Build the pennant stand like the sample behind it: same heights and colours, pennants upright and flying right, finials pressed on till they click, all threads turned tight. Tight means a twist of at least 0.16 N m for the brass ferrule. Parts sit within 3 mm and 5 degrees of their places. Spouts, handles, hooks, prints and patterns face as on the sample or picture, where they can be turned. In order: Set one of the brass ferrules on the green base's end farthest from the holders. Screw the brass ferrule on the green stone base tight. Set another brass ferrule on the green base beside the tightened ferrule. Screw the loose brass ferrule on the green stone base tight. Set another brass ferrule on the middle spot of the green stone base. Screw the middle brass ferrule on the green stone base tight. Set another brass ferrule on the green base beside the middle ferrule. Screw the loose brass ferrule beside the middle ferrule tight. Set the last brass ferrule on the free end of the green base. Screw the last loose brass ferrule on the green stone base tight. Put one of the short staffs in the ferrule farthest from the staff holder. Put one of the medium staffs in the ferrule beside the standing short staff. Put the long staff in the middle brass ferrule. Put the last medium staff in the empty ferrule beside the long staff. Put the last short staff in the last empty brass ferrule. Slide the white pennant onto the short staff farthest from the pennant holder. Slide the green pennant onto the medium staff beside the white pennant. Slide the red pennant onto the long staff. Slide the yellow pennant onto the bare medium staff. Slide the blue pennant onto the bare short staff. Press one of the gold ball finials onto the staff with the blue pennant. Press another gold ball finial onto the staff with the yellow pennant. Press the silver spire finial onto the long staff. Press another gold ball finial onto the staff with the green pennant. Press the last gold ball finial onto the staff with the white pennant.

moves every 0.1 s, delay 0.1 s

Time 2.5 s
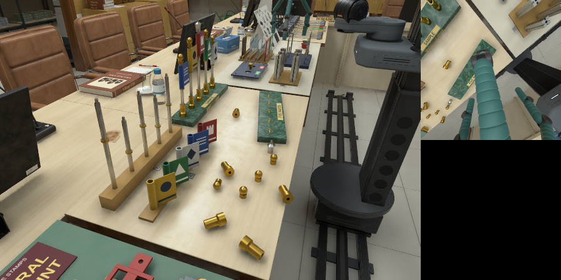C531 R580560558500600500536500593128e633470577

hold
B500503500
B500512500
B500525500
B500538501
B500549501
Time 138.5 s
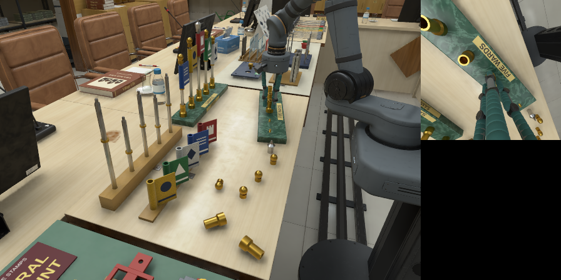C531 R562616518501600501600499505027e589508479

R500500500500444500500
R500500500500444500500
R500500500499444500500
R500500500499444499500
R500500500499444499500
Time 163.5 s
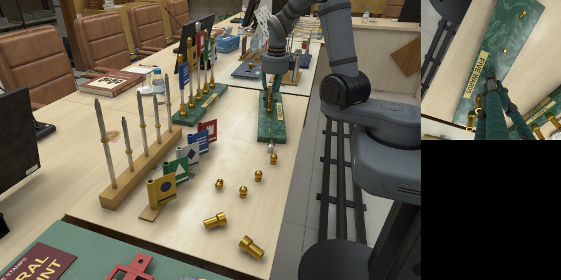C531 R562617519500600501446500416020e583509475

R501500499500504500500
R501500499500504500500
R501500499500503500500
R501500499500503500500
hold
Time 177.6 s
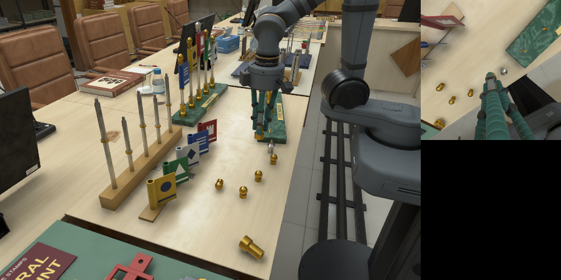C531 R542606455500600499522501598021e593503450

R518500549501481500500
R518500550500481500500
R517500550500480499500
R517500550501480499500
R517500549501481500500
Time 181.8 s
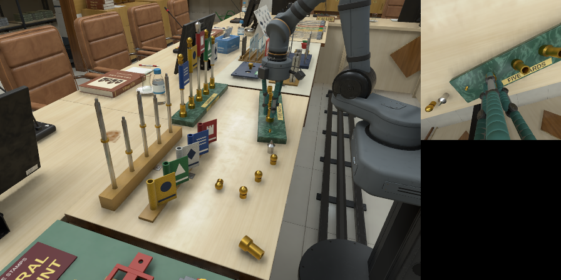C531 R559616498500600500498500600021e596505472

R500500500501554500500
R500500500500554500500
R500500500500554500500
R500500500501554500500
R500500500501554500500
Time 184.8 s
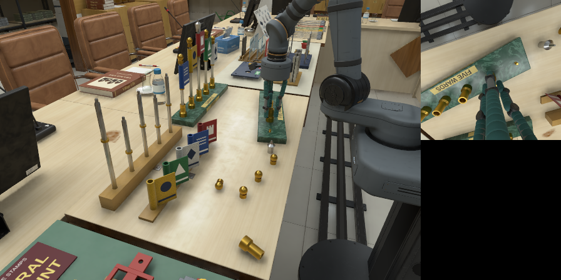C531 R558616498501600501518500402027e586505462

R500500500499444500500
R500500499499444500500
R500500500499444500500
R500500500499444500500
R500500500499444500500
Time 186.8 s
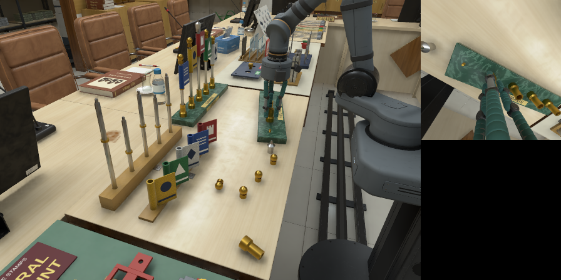C531 R558616498500600500404500527027e598505475

R500500500500453500500
R500500500500464500489
hold
R500500500500500500500
R500500500500517500500
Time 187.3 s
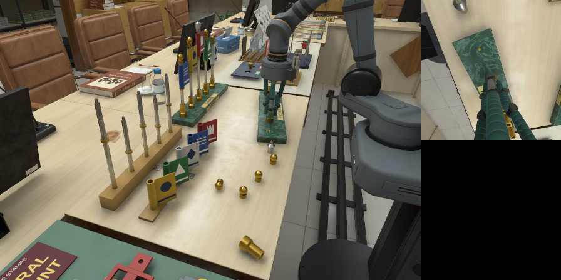C531 R559616498500600500402500478021e599506476

R500500500500530500500
R500500500500542500494
R500500500500551500500
R500500500500555500500
R500500500500556500500
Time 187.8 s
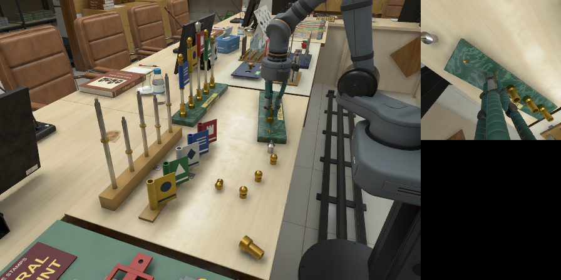C531 R559616498500600500416500554020e597505474

R500500500500557500500
R500500500500557500500
R500500500500556500500
R500500500501556500500
R500500500501556500500
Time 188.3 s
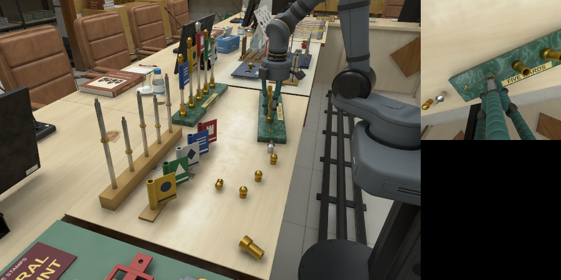C531 R559616498500600500494500600020e595505472

R500500500500556500500
R500500500500556500500
R500500500501556500500
R500500500501556500500
R500500500501556500500
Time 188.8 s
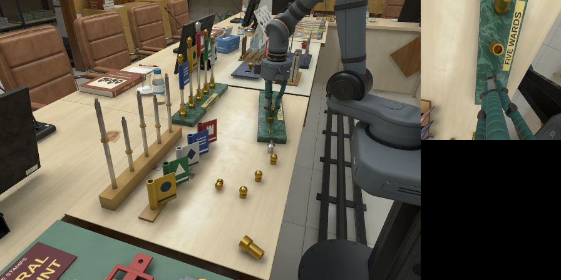C531 R558617498501600500588500548020e592505468

R500500500500556500500
R500500500501556500500
R500500500501556500500
R500500500501556500500
R500500500501556500500
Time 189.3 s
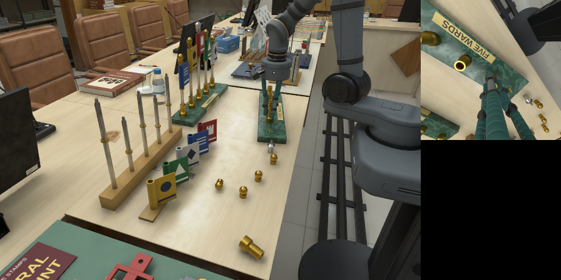C531 R558617498500600500586499448020e588505465

R500500500501556500500
R500500500501556500500e497500496
R500500500501556500500
R500500500500556500500
R500500500500555500500
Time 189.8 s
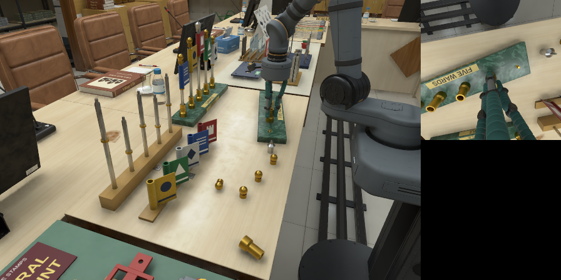C531 R558617498500600500499500400020e586505463

R500500500500547500500
R500500500501536500500
R500500500501521500500
hold
hold
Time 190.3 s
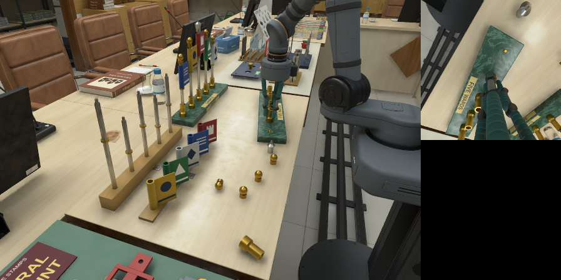C531 R558617498500600500447500415020e584505461

hold
R500500500500497500510
R500500500500492500506
R500500500500482500500
R500500500500471500500
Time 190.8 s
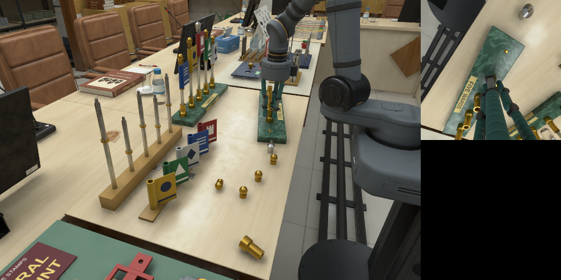C531 R558617498500600500454500411027e584505461

R500500500499458500500
R500500500499449500500
R500500500500445500500
R500500500500444500500
R500500500499444500500
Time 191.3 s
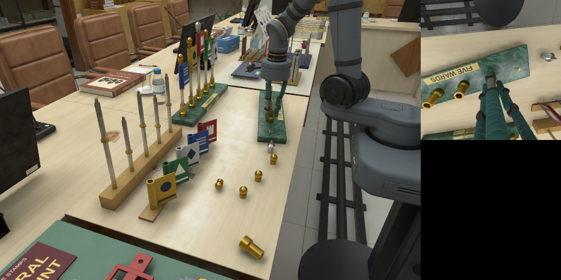C531 R558617498500600500547500412026e587505463

R500500500499444500500
R500500500499444500500
R500500500500444500500
R500500500500444500500e510500508
R500500500499444500500
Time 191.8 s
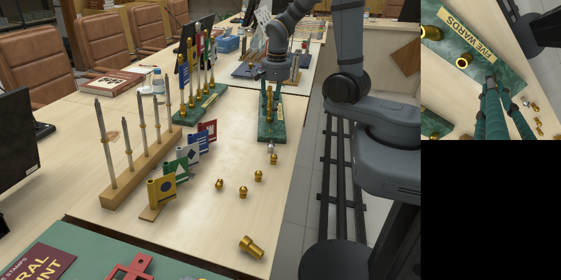C531 R558617498501600501599499485026e589505466

R501500501499444500500
R500500500499444500500
R500500499499444500500
R500500500499444500500
R500500501499444500500
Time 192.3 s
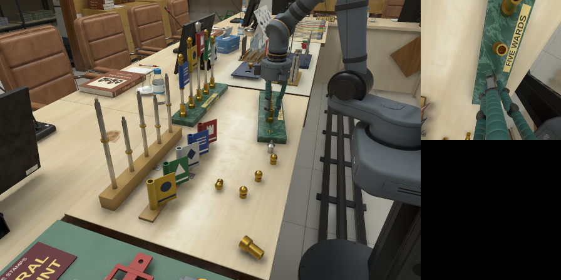C531 R559617498501600500554499584026e594505470

R500500500499444500500
R500500500499444500500
R500500500500444500500
R500500500500444500500
R500500500499444500500
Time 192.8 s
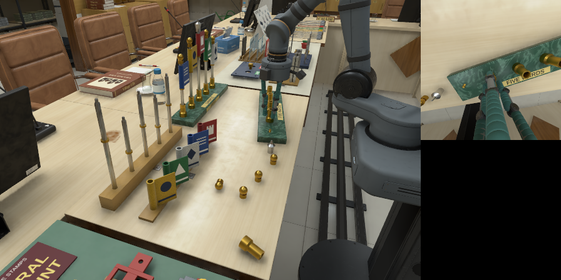C531 R559617498500600501465500594026e596505473

R500500500499445500500
R500500500499444500500
R499500500500444500500
R500500500500446500500
R500500500500453500500
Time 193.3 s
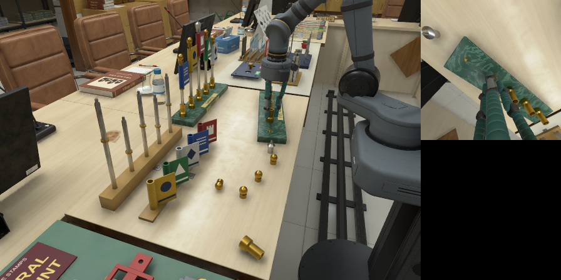C531 R558617498500600500400500508026e598506476

R500500500500464500489
R500500500500482500500
R500500500500500500500
R500500500500517500500
R500500500500530500500
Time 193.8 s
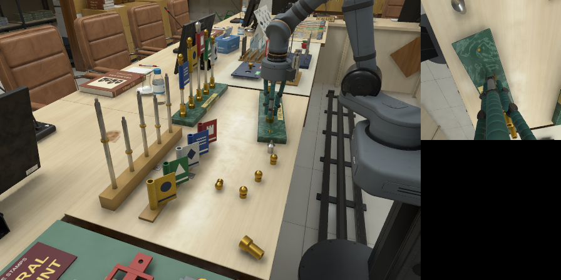C531 R559617498500600500402500481022e599506476

R500500500500542500493
R500500500500551500504
R500500500500555500500
R500500500500556500500
R500500500501556500500
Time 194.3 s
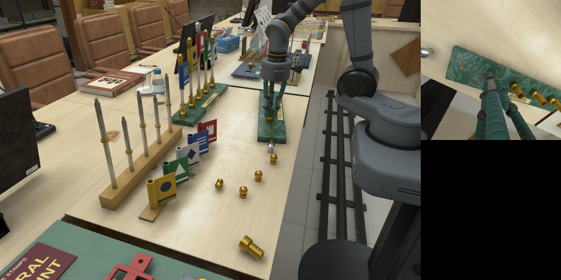C531 R559617498500600500422500562021e597506475

R500500500501557500500
R500500500500556500500
R500500500500556500500
R500500500501556500500
R500500500501556500500
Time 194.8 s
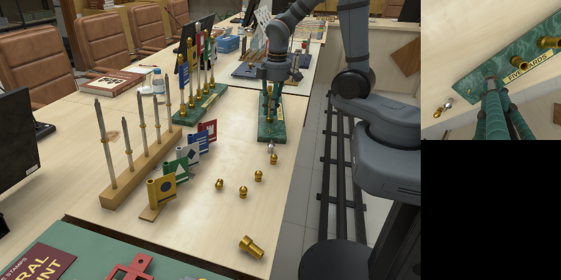C531 R559617498500600500524500597021e594505471

R500500500500556500500
R500500500500556500500
R500500500501556500500
R500500500501556500500
R500500500501556500500
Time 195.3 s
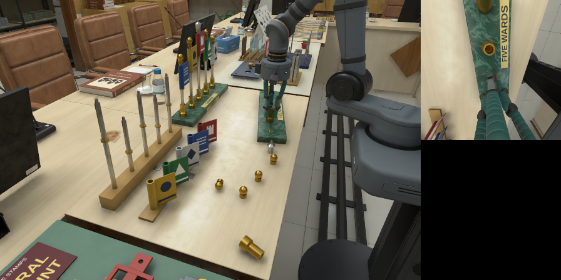C531 R559617498500600500592500538021e592505469

R500500500500556500500
R500500500501556500500
R500500500501556500500
R500500500501556500500
R500500500500556500500
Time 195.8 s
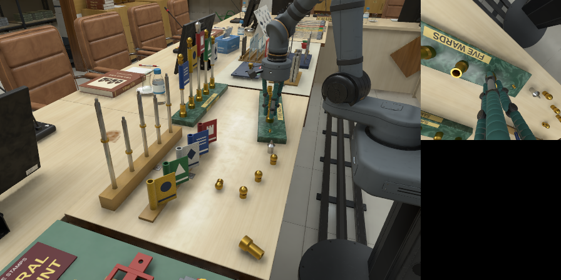C531 R558617498500600500580500440021e589505465

R500500500501556500500
R500500500501556500500
R500500500501556500500
R500500500500555500500
R500500500500547500500
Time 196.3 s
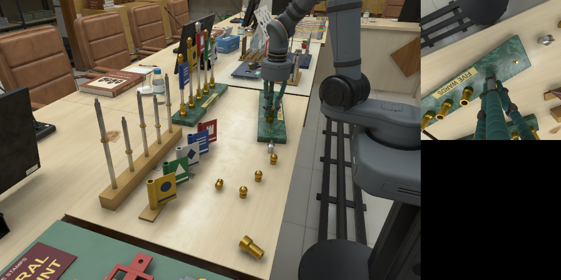C531 R558617498500600500479500402021e585505462

R500500500500536500500
R500500500500521500500
hold
hold
hold
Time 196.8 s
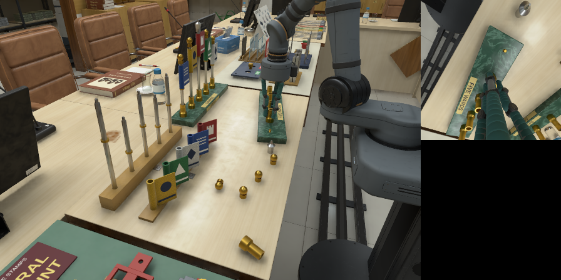C531 R558617498500600500447500415021e584506461

R500500500500497500510
R500500500500493500506
R500500500500482500500
R500500500500470500500e505498505
R500500500500458500500
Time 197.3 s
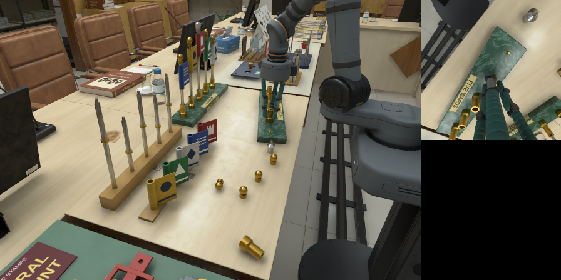C531 R558617498500600500471500404027e585505462

R501500500500449500500
R500500500499445500500
R500500500499444500500
R500500500499444500500
R500500500500444500500
